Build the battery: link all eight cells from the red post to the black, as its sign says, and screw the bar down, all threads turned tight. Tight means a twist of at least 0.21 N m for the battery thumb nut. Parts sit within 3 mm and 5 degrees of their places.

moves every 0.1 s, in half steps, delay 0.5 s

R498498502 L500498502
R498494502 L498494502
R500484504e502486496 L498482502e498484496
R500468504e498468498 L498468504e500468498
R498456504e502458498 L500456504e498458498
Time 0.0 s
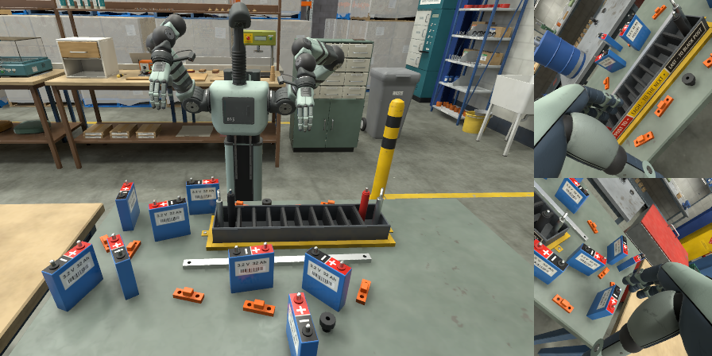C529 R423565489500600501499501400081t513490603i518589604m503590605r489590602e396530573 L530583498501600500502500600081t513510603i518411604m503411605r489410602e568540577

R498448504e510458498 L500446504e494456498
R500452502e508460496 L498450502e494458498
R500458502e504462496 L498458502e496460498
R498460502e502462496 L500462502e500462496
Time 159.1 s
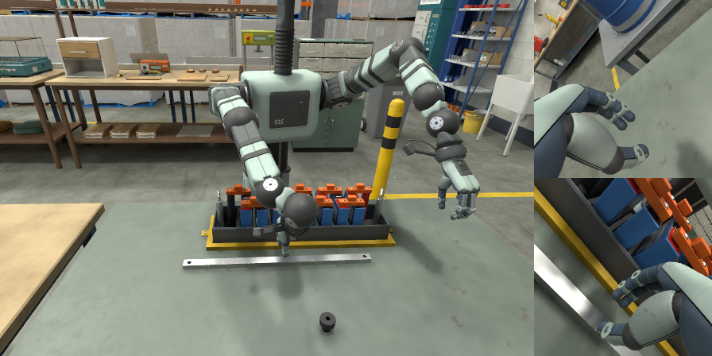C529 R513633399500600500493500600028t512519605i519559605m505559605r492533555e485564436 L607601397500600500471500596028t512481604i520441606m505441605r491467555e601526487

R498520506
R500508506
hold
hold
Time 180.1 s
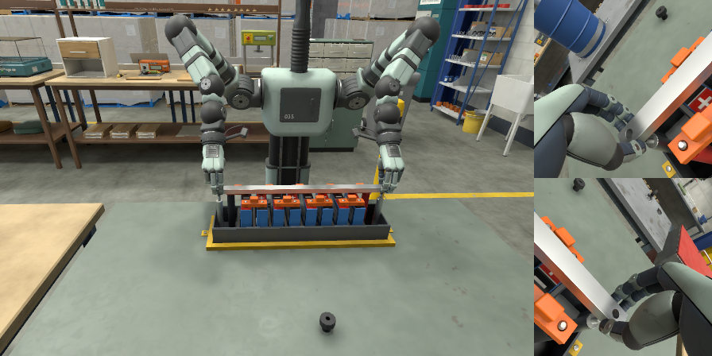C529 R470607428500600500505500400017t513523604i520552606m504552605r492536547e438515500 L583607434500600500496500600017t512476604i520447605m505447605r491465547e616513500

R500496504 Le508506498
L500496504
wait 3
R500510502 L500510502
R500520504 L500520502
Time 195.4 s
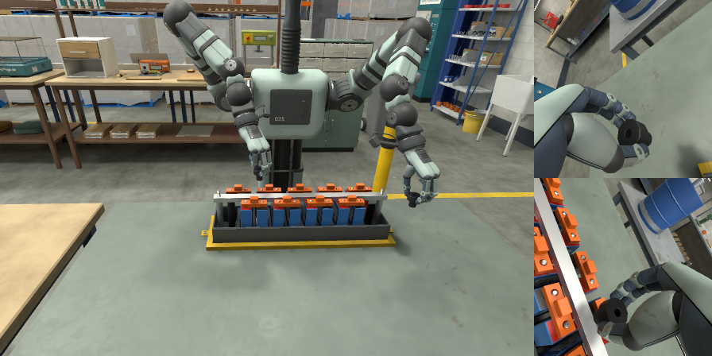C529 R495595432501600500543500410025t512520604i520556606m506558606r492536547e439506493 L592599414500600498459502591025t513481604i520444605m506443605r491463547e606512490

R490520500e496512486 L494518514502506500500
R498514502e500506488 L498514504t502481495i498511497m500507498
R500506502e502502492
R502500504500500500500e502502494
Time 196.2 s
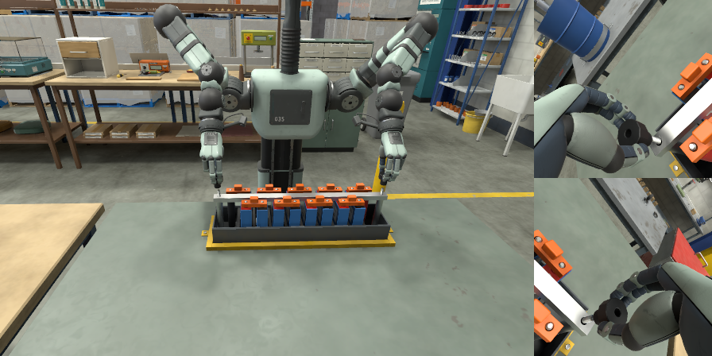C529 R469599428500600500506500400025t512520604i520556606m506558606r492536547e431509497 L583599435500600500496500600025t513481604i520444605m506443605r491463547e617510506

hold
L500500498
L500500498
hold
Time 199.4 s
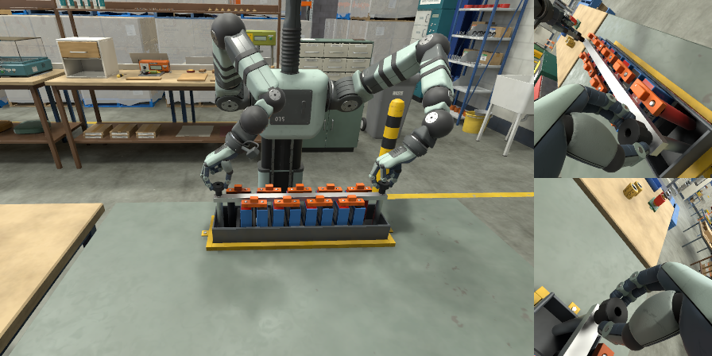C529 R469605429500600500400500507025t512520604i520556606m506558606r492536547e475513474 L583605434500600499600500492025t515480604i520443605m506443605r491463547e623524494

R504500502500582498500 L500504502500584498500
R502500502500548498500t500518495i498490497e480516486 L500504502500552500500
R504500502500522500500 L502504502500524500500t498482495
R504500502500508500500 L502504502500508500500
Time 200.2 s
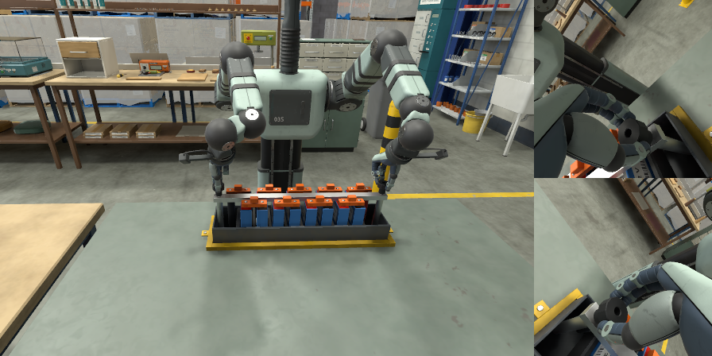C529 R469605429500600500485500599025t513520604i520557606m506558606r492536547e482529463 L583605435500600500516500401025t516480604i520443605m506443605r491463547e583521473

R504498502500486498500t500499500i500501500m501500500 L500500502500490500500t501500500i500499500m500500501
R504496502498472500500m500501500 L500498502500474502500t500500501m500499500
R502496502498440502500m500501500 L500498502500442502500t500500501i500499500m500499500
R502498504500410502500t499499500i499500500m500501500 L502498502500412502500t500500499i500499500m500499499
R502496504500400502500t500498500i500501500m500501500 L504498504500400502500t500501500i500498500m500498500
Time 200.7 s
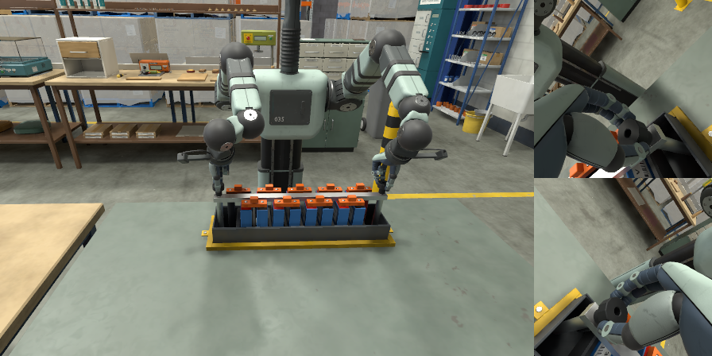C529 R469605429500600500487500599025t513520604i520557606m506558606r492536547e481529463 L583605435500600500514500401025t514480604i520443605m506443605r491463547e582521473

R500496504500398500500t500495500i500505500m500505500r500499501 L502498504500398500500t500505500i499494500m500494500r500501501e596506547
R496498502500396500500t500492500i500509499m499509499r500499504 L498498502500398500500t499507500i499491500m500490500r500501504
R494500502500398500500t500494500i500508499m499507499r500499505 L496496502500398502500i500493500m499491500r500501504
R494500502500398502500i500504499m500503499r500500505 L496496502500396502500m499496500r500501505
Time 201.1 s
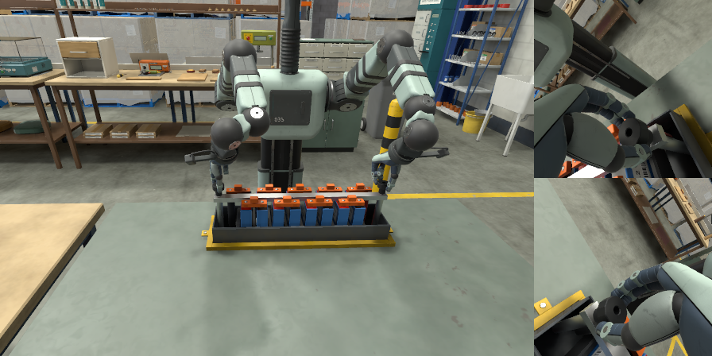C529 R469605429500600500463500593029t513519605i520560606m506560606r492536547e484527465 L582605434500600500537500407029t514483605i520441606m506442605r491463547e590521474

R496500502500398502500i500499500r500499505 L496498502500396500500t499501500r500501504e565506569
R498500502500400500500i500498500 L498500502500398500500m500502500r500501504
R496500500500400500500 L498498500500400500500
R496500500500398500500 L496498500500398500500
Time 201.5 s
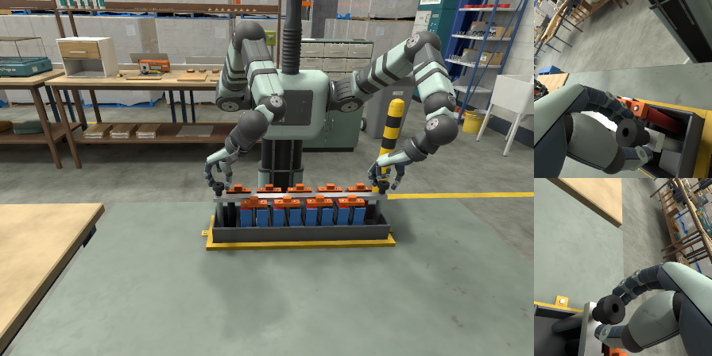C529 R470605429500600500408500539038t513514605i520565606m506565606r492535548e488516475 L583605435500600500592500460038t514486605i520436606m506435605r491464548e612522485

R496500500500398500500 L496498500500398500500
R496500500500400500500 L496498500500400500500
R496500500500402500500 L498498500500400500500e448458478
R496500500500404500500 L498498500500404500500e444470460
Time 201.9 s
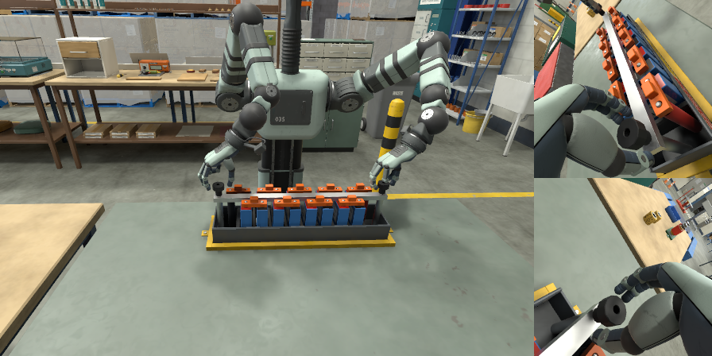C529 R470605429500600501407500463044t513511605i520568605m506568605r492534554e485506486 L583605435500600500593500537045t513489605i520432606m505431605r491466554e627522501

R498500500500404500500e392516515 L496498500498406502500e430474445
R498500502500404500500 L498498500498404502500
R500498502500402502500 L500500500500402500500
R500500502500400502500 L498500500500400500500e375486441
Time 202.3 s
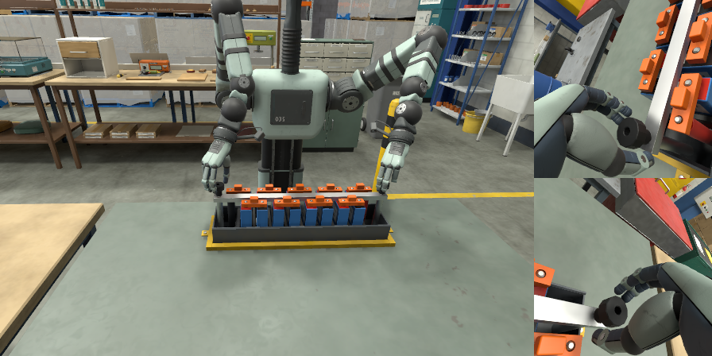C529 R470605429500600501460500408044t513511605i520568605m506568605r492534555e469500492 L583605435500600500541500591045t513489605i520432606m505433605r491466555e625517507

R500500502500398500500 L498498502500398502500
R502500502500398500500 L502500502500396502500
R504498502500398500500 L504500502500396500500
R504498502500396502500 L506500502500396500500e426530459
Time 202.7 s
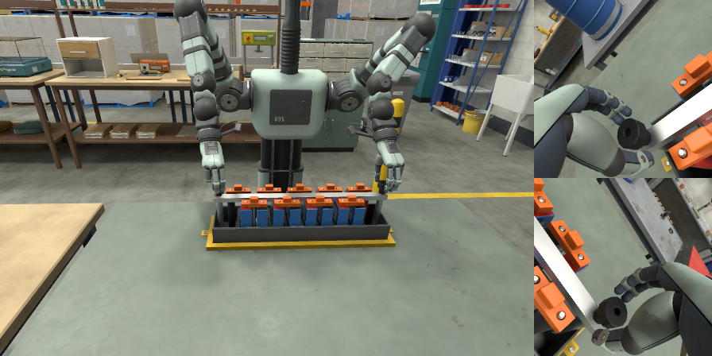C529 R470605429500600500531500405044t513511605i520568605m506568605r492534555e444503496 L583605435500600500469500595045t513489605i520432606m505433605r491466555e608510496

R504498504500396502500 L504500504500398502500e430532467
R502498504500398500500 L502500504500398502500e438536469
R502498506500398500500 L502500504500398500500e446544466
R502498506502398502500 L502500504500398500500e458550464
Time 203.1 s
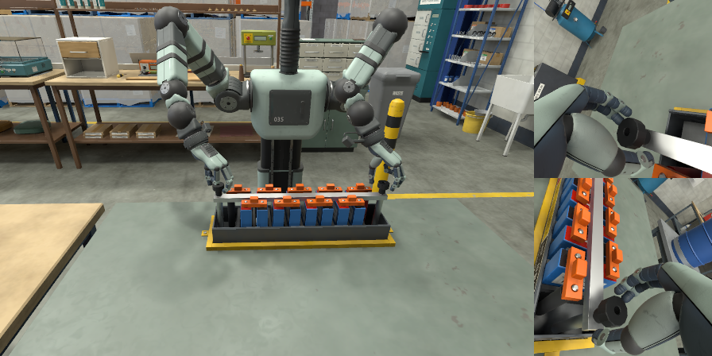C529 R469605429500600500588500453044t513511605i520568605m506568605r492534555e434511491 L582605435500600500412500547045t513489605i520432606m505433605r491466555e584509485

R504498504502398502500 L502500504500398502500e472550466
R504498502500398502500 L504498504500400502500
R504498504500398502500 L502498504500400502500e512542472
R504498506500418502500 L502500506500418502500
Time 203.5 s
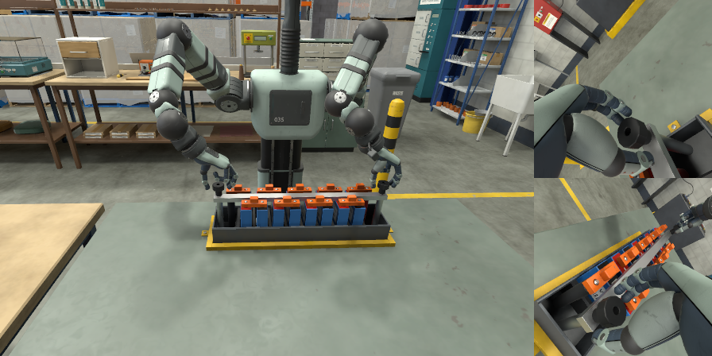C529 R469605429500600499595500530044t513511605i520568605m506568605r492534555e439518478 L583605434500600500405500469045t513489605i520432606m505433605r491466555e569516477

R502498506500450500500 L504500508500450502500
R498498504500478500500 L500500506500476502500
R496500504500492500500 Le502504498
hold
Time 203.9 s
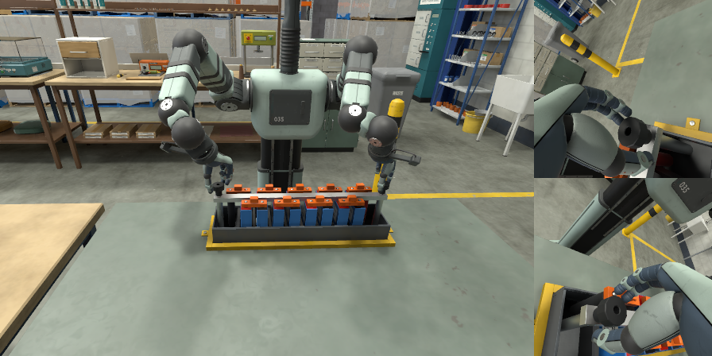C529 R469605429500600500546500589044t513511605i520568605m506568605r492534555e453523467 L582605434501600499454500411045t513489605i520432606m505433605r491466555e564526470

hold
hold
hold
L502500506
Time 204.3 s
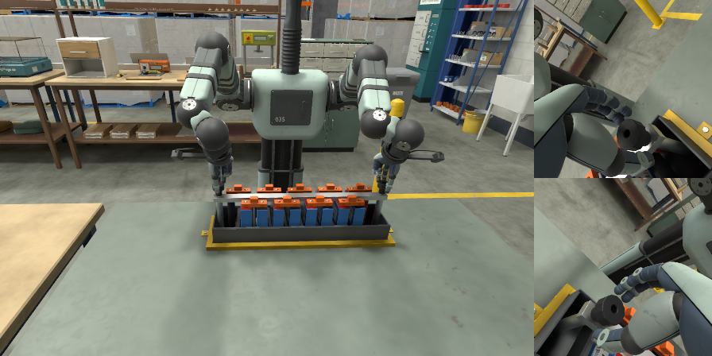C529 R470605429500600500504500600044t513511605i520568605m506568605r492534555e465524465 L583605434500600499496499400045t513489605i520432606m505433605r491466555e569529467

R504498504 L502498508
L502498506
hold
R500500504
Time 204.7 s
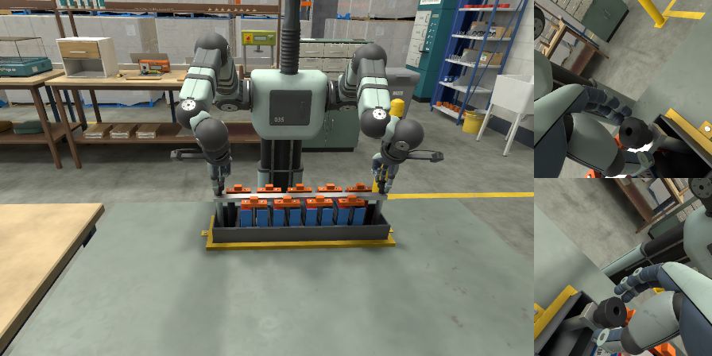C529 R469605429500600500503500600044t513511605i520568605m506568605r492534555e466524465 L582605434500600500496500400045t513489605i520432606m505433605r491466555e569529467

hold
Rt500502500i500498500m500498500 Lt500498500i500502500m500502500
Rt500505500i500495500m500495500 Lt500495500i500505500m500505500
hold
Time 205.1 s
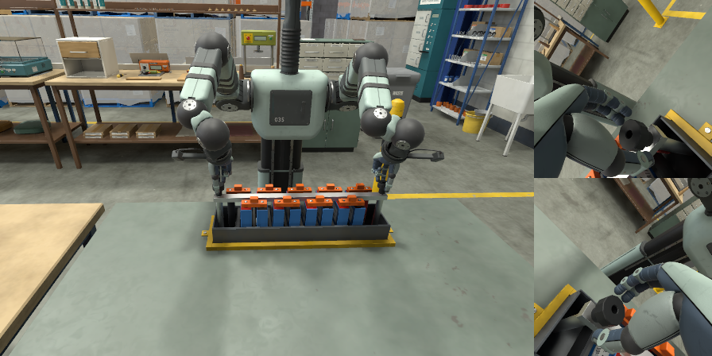C529 R470605429500600500503500600044t513511605i520568605m506568605r492534555e466524465 L583605435500600500496500400045t513489605i520432606m505433605r491466555e570528468

Rt500505500i500495500m500495500 Lt500495500i500506500m500505500
Rt500504500i500495500m500495500 Lt500495500i500506500m500505500
Rt500504500m500495500 Li500506500m500505500
Rt499504500i500496500m500495500 Lt500495500i500506500m500505500
Rt499505500i500501500m500495500 Lt500500499i500506500m500505500
Rt499500500m500495500 Lt500498499i500502499m500501499
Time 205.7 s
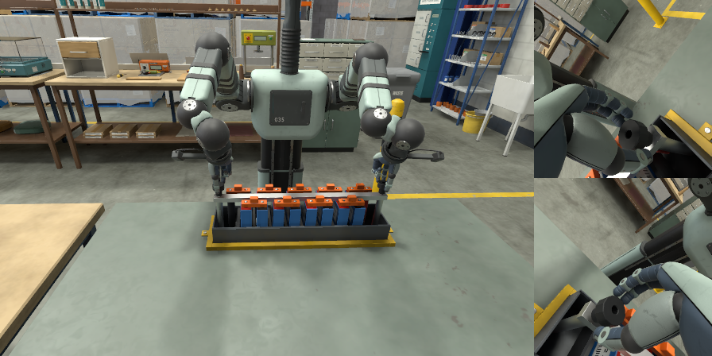C529 R470605429500600500503500600037t513514605i520564605m506564605r492534555e466524465 L583605435500600500496500400037t513486605i520436606m505436605r491466555e570529467

Rt500505499i499497500m499498500 Lt500490498i499505498m500504498r500500499
Rt501512497i499493499m499496498r500500498 Lt501482496i499507497m500506497r500500498
Rt501513497 Lt502478494i498510497m500509497
R500500502500504500500t501511498i500495499r500500497 L500500504500502500500r500500498
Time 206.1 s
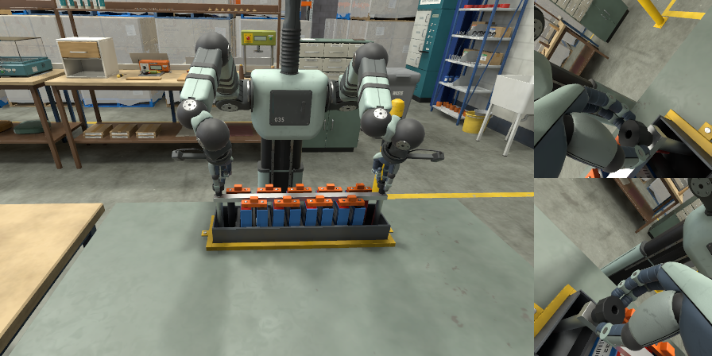C529 R470605429500600500503500600028t513518605i520560605m506558605r492534555e466524465 L583605435500600500496500400028t513482605i520442606m505441605r491466555e570529467

R500498504500512500500t501512497i500494498m500495498 L500500504500512500500r500500498
R500498504500528500500t501514496i499493498m500494498r500500498 L500498504500528498500r500500498
R500500504500562500500r500500498 L500498504498560498500t501481495r500500498
R500500504498590498500r500500498 L500498504498590500500
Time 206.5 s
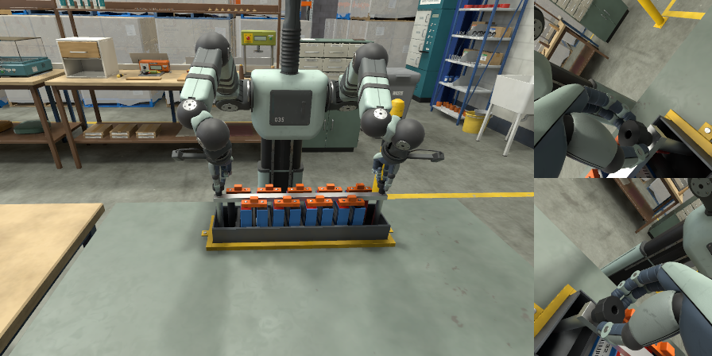C529 R470605429500600500503500600026t513520605i520559605m505557605r492534554e466524465 L583605435500600500496500400025t513481604i520444605m505442605r491466554e570529467

R500498506498600498500r500500498 L498498506500602500500r500500498
R500498506500602500500t503515497i499493499r500500498 L500500504500602498500
R502498504500602500500t504517496i499493499m500493498r500501498 L500500504500602498500t499481494i499511497r500499498
R502498506500602500500t504519495i499492498m500492497 L500498504500602500500
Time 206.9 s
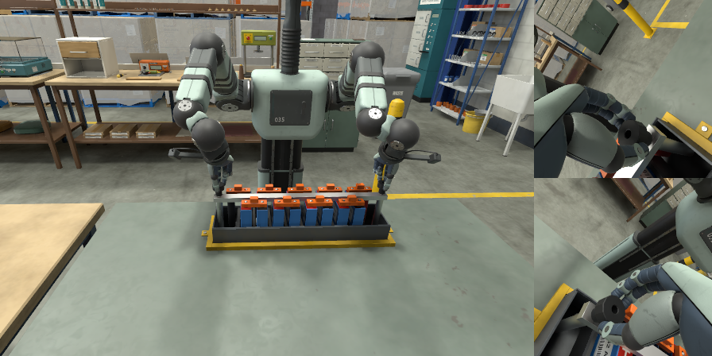C529 R470605429500600500521500598025t512520604i520559605m505556605r492534551e462524465 L583605434500600500479500402024t513480604i520444605m505443605r491466551e567528468

R502500506498602500500t505520494i499491498 L500498504500602500500
R502500506498602500500r500501499 L500498504498602500500r500499498
R502498506500602498500i499492498 L500498504498602500500
R504498506500604498500 L500498504500604500500
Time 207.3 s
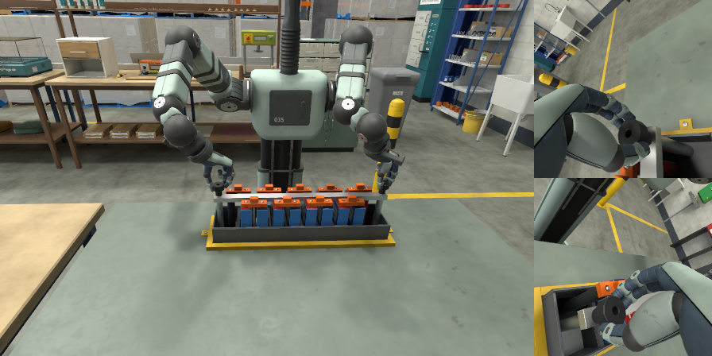C529 R470605429500600500588500547025t511520604i520558605m505556605r492534549e442519475 L583605435500600500412500453024t515480604i520443605m505443605r491466549e560516479

R504500506500604500500 L500498504500604500500
R504500506500602502500e524468530 L502498504500602500500t499483495m499511496
R504498506498600502500 L502498504500600500500
R504498506498598500500 L502498504500598500500
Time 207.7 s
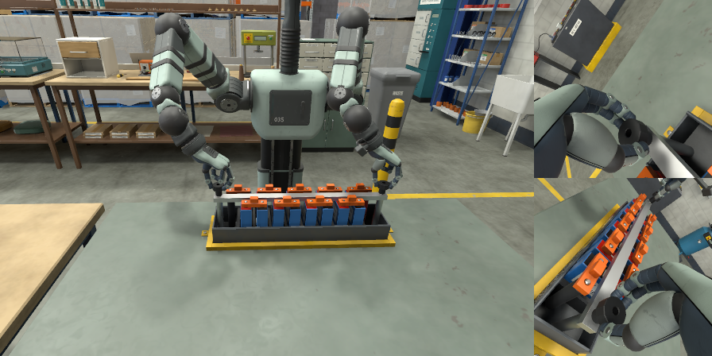C529 R470605428500600500598500481024t511520604i520557605m505556605r492535547e436514485 L583605435500600500402500519024t514479604i520443605m505442605r491464547e561508487

R506498506500596500500e594470489 L504498504500596502500
R506500506500594500500t507519495i498491498r500501500e582484477 L504498504500594502500e614516523
R506498504498596500500e576498465 L504498504500598500500
R504498504498600500500e600504461 L502498504500602498500
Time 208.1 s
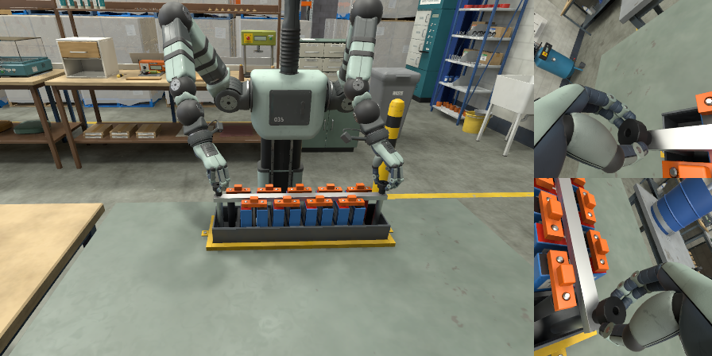C529 R469605429500600500556500417024t511520604i520558605m505556605r492536547e436507495 L583605435501600500444500583024t513479604i520443606m505441605r491464547e571501496

R504498502498604500500 L504500502500602500500
R506496500500604500500i499489497m500491497 L504500502500604500500
R506498500500602500500 L504498502500604500500
R504498498498604500500 L502498502500602500500
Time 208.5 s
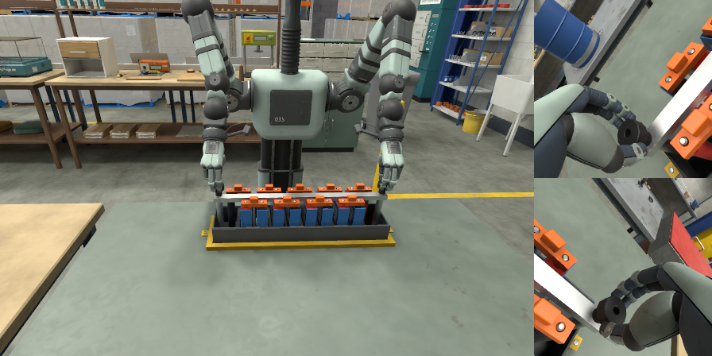C529 R469605429500600500486500401024t511521604i520559605m505557605r492536547e452501494 L582605435500600500514500599024t512479604i520443605m504441605r491464547e597501502

R504496498498604500500 L502500502500602498500t502482495
R504496500500602500500 L502498502500602498500
R502498500500602498500 L500498502500602498500
R502498500500604498500 L500500502500604498500
